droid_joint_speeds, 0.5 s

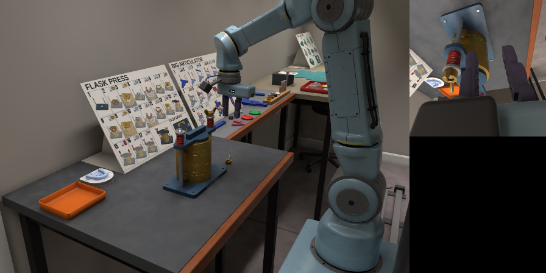R joints 1 7 -16 108 -17 78 53, 445 -97 190, 0 4 -100, -100 6 0, 28. Torso joints 423. Camera 4 786 483, 47 -81 -35, -86 -51 0

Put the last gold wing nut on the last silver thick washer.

[0.36, 0.45, 0.14, 0.04, 0.28, -0.28, -1.56, 0.62, 0.000]
